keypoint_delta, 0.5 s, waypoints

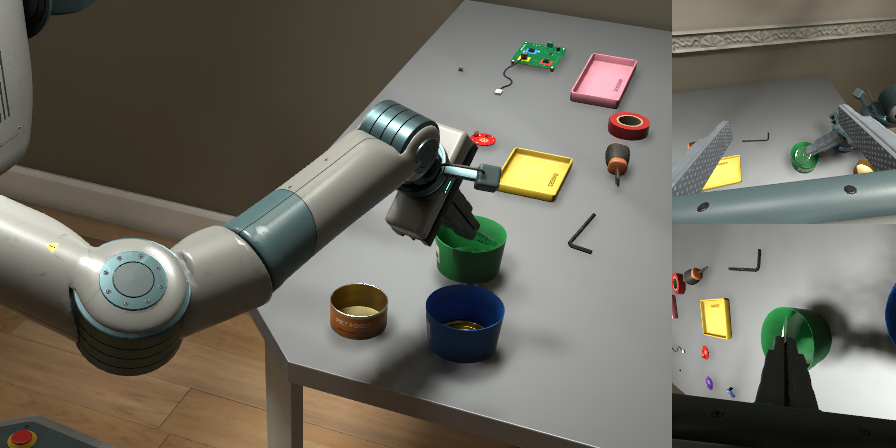R 171 731 1182, 39 74 55, -43 67 -60, 1. L 96 430 1342, 72 46 -52, -52 -14 -84, 128. Camera 798, 1 52 85, 100 -1 0

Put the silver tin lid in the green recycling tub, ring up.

R502515502505492507495508493 L500500499499500501499500501
